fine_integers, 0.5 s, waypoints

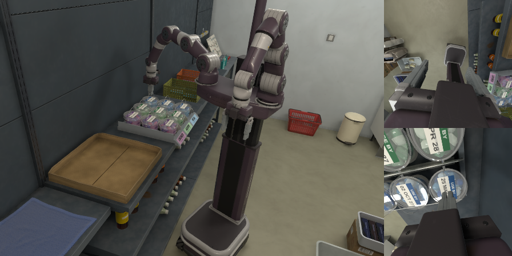R 19 -665 138, 1 0 -100, 35 -94 0, 3. L 398 197 342, 0 0 -100, 0 -100 0, 94. Base. Camera 1334 635 905, -72 -50 -49, -61 79 9
1900,-66489,13828,30910,5559,109,274,39784,19749,34191,-31410,1,20,9400,0,0,0

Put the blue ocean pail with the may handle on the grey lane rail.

1890,-66462,13821,30924,5560,121,2174,39764,19751,34200,-31415,2,14,9400,-1,4,0
